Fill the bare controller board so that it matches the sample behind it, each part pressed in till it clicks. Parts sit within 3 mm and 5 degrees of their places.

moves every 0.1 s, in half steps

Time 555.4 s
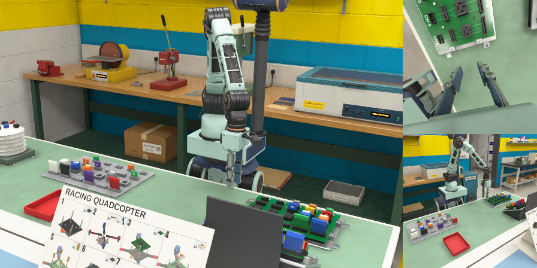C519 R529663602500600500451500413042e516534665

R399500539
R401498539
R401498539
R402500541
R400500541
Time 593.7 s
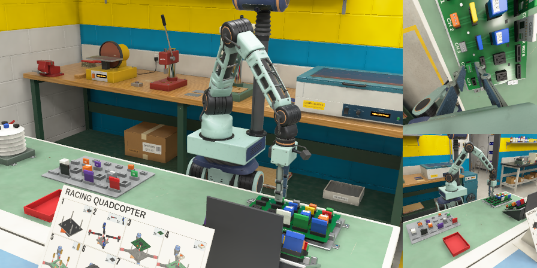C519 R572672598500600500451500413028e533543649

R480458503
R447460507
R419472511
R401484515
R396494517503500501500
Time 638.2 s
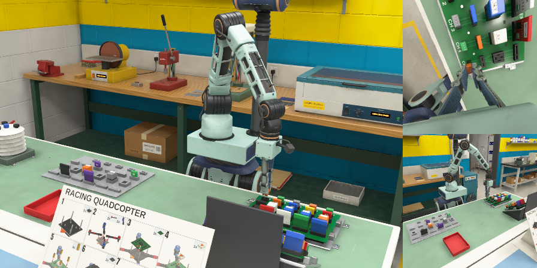C519 R560671605500600500451499413013e526538657

R500506500
R500512500
R500514500
R500514500
R500516500
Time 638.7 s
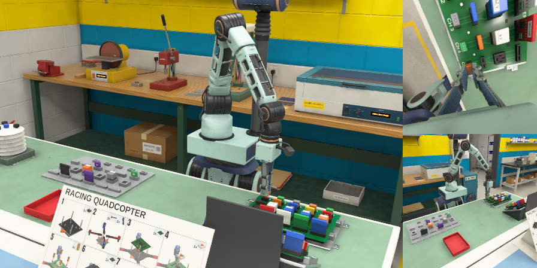C519 R560673605500600500451500413013e527539655

R500520500
R500524500
R500526500
R498522501
R498520501
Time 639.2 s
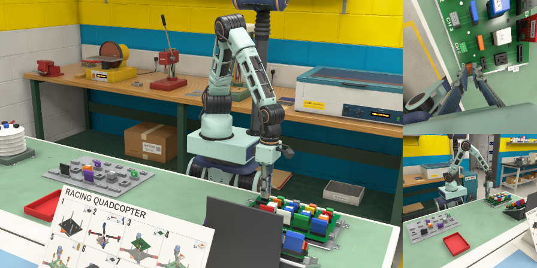C519 R560675605500600499451499413013e527540653

R498512501
R498502501
R498500501
R498500501500500500500
hold
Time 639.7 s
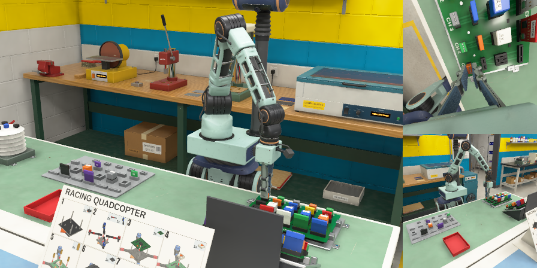C519 R560675605500600500451500413013e527540654

hold
R500500500500500500515
hold
R500500500
hold
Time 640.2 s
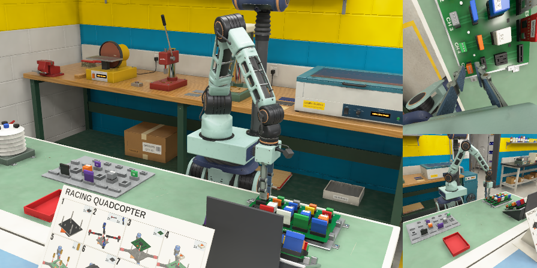C519 R560675605500600500451500413028e527540654

R500490500
R500470500
R487448500
R465432498
R440438499
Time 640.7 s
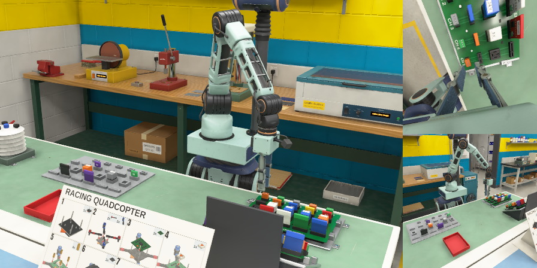C519 R556664605500600499451500413028e524535662

R415462502
R397484504
R392496508
R393502512503500501495
R395502516
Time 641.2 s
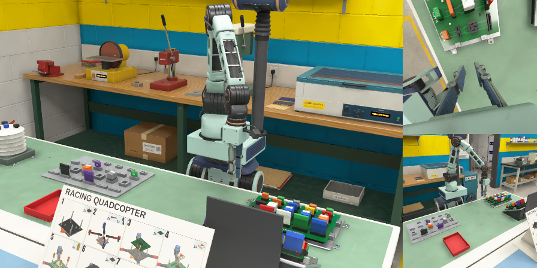C519 R529659606501600500451500413028e517532672

R394502520
R394502524
R397502527
R399502531
R398502536
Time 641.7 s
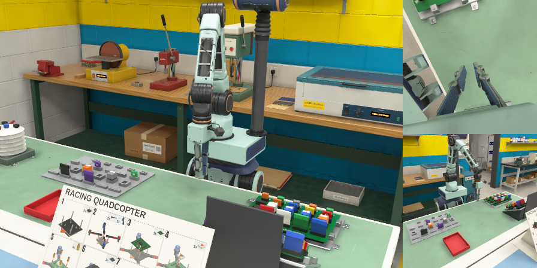C519 R501660613501600500451500413023e512531677

R399502539
R403502542
R404502546
R405502548
R406504552500500500500
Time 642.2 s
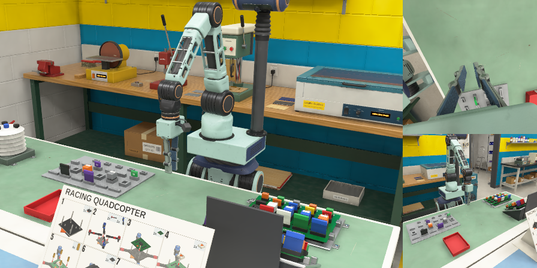C519 R473660626501600500451500413023e507530681

R409502555
R412502561
R414502562
R415506565
R424510565
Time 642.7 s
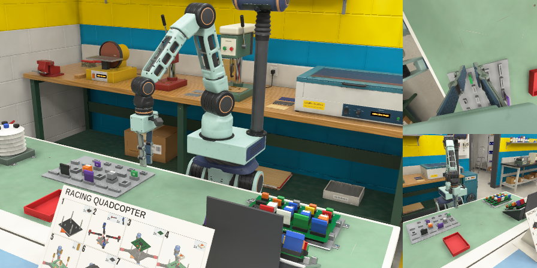C519 R449661643501600500451500413023e499531682

R434516559
R452522543
R474526522
R492520507
R498508501
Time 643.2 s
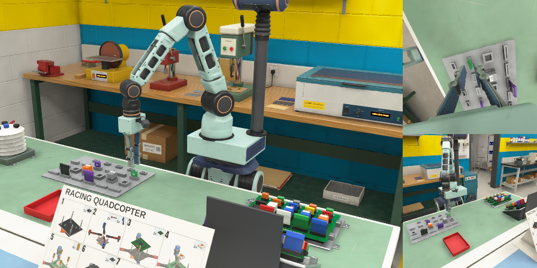C519 R438667652501600500451500413023e492534682

hold
R500500500
hold
R500508500
R500524500
R502536499
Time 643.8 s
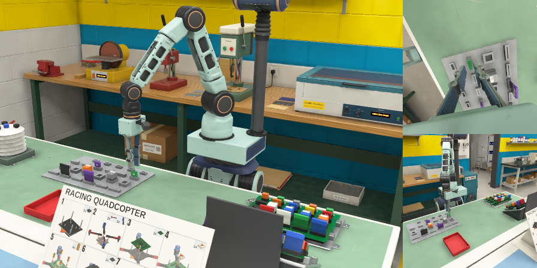C519 R438669652500600500451500413023e490534681

R502536499
R500530500
R500520500
R500510500
R500504500
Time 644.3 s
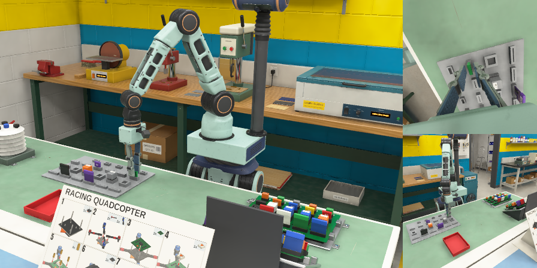C519 R438676652500600500451500413023e486537678

hold
hold
R500500500500500500477
hold
hold
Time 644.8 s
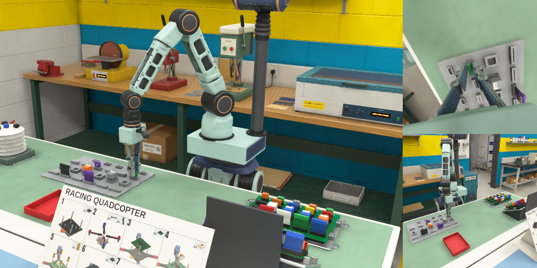C519 R438676652500600500451500413012e485537678

hold
hold
hold
hold
hold
R500480500
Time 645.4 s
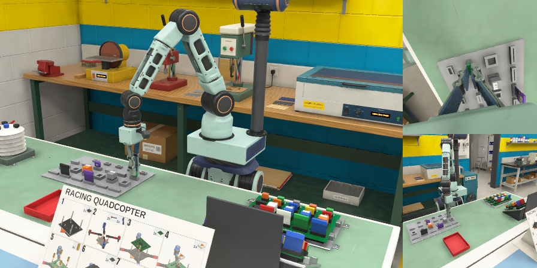C519 R438676652500600500451500413007e485537678

R502456499
R508432493
R520422484
R544438464
R566462443
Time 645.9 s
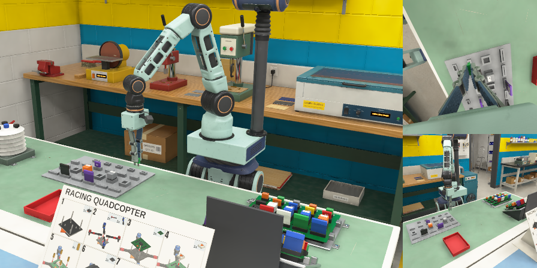C519 R443660648500600500451499413007e498531684

R582486433
R586498434
R588502438
R588504439
R591506441
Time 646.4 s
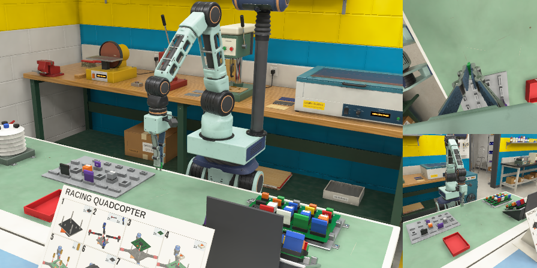C519 R466659631500600500451500413007e506530683

R594506444
R595504446
R594504448
R595506452
R598506453500498500500
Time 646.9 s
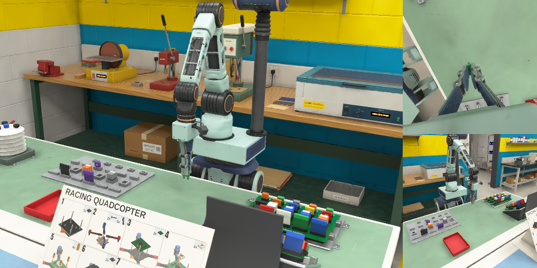C519 R493660616500600500451500413007e510531678

R598504455
R600504459497500499500
R601504462
R602502464
R603504468
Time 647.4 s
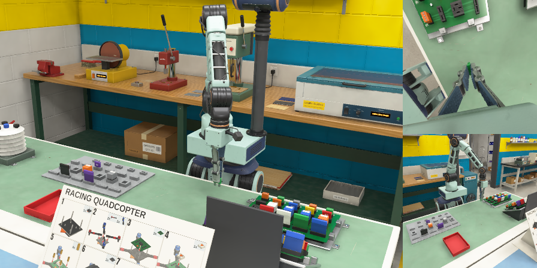C519 R520661605499600500451500413007e514532670

R604504470
R605506472
R602510475
R593516480
R578520486
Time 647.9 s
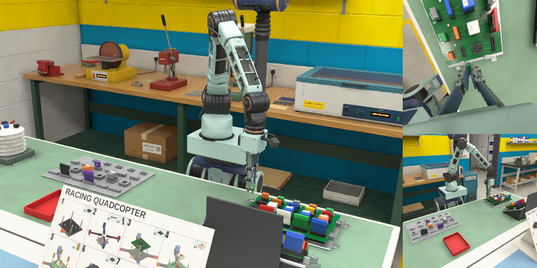C519 R548664597500600500451500413007e521537659

R550524492
R522524496
R506516498
hold
hold
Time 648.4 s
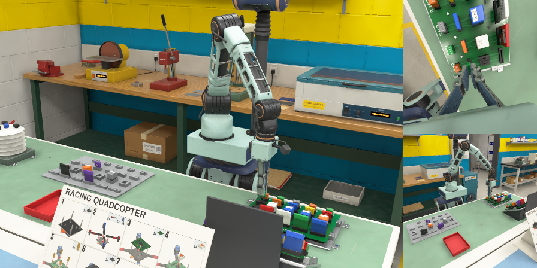C519 R555668596500600500451500413007e524540654

hold
R498504501
R500508500
R500512500
R500514500
